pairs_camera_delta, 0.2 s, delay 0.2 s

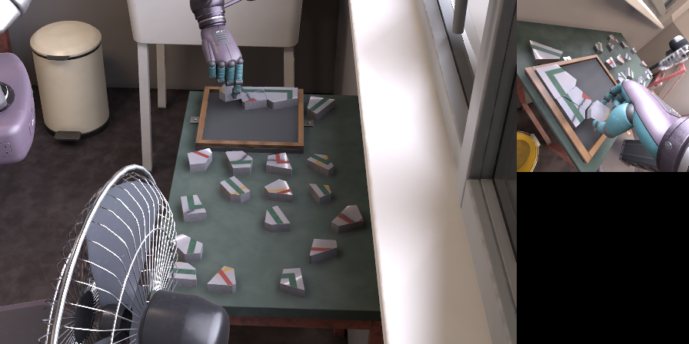R -62 -186 1889, 0 81 59, 41 53 -74, 22, tips 15 21 124, 15 70 125, 6 45 63, -10 42 56, -22 42 51. Base. Camera 1052, 1 -80 -60

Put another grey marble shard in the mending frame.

position x=+0 y=+11 z=+7 rotation rx=+0.2 ry=+0.0 rz=+0.8 grip=-15 thumb thumb_x=+1 thumb_y=+18 thumb_z=-4 index index_x=+2 index_y=-17 index_z=-4 middle middle_x=+0 middle_y=-1 middle_z=+1 ring ring_x=+0 ring_y=+0 ring_z=+0 little little_x=+1 little_y=+0 little_z=+0 | base forward=+0 left=+0 turn_left=+0.0
